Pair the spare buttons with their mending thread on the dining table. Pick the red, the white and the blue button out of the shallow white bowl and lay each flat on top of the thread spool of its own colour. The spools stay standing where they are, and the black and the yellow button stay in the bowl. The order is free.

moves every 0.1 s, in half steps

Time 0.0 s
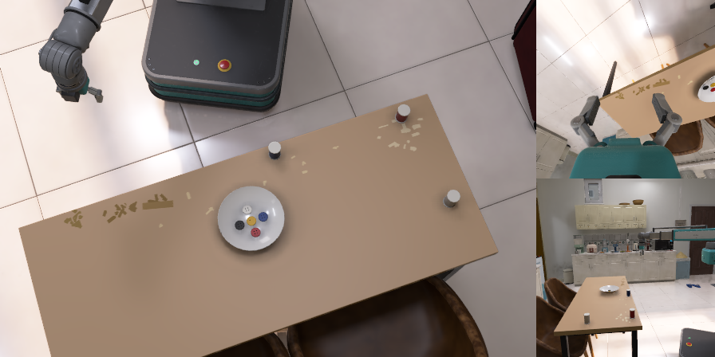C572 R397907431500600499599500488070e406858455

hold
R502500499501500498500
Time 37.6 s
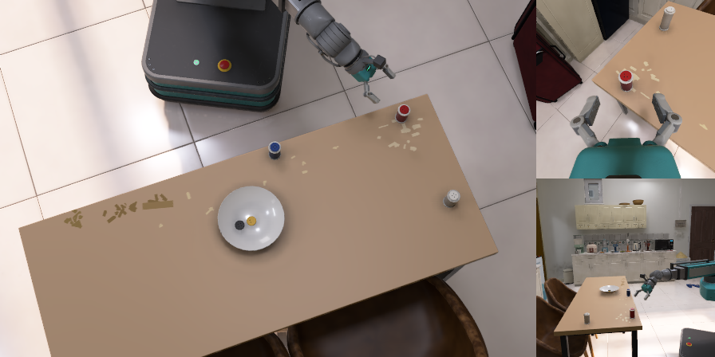C572 R578949457572553455447500415070e527923498

R467500520500502500500
R482500513
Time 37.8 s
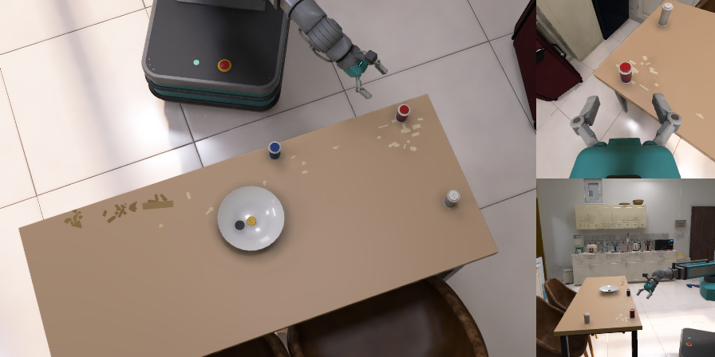C572 R575949459572553455447500415070e524923501

R492500506
hold
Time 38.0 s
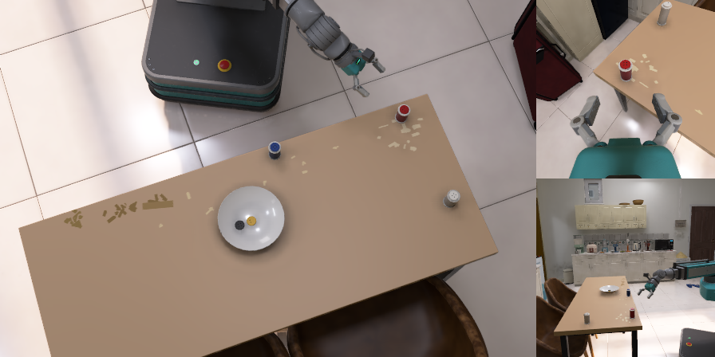C572 R573949461571553454446500416070e523923502

hold
hold
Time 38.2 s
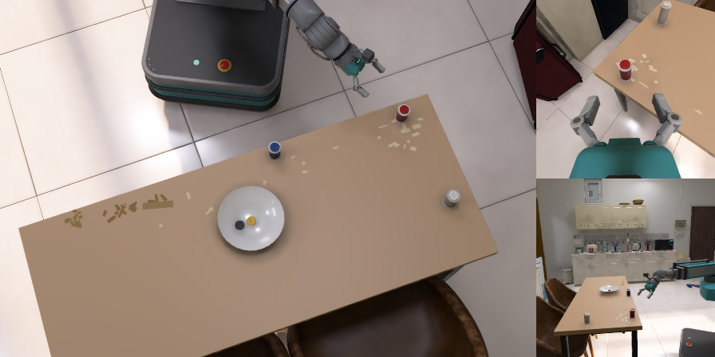C572 R573949460571553454446500416070e523923502

hold
hold
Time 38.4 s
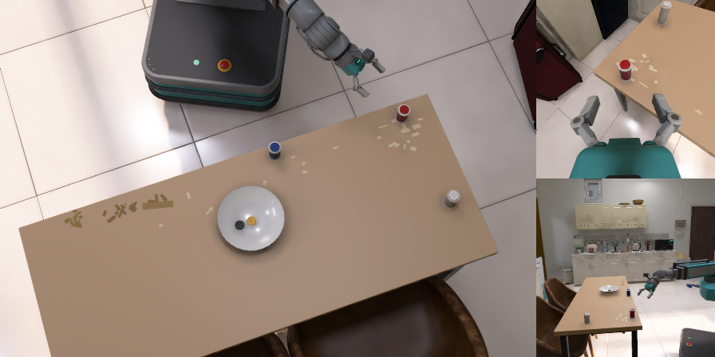C572 R573949460571553454446500416070e523923502

hold
hold
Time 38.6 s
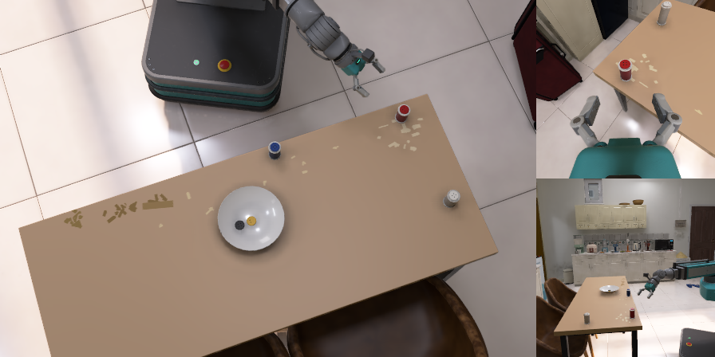C572 R573949460571553454446500416070e523923502

hold
hold
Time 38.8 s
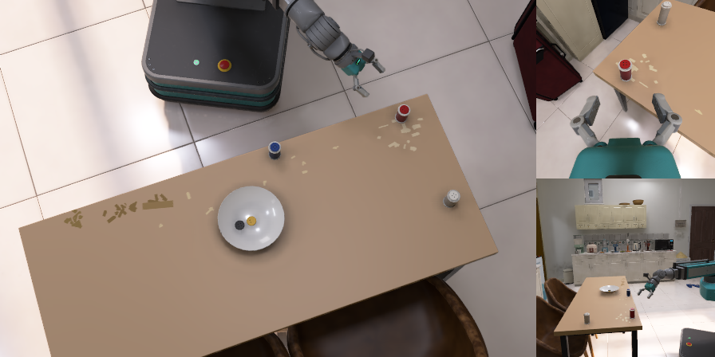C572 R573949460571553454446500416070e523923502

done
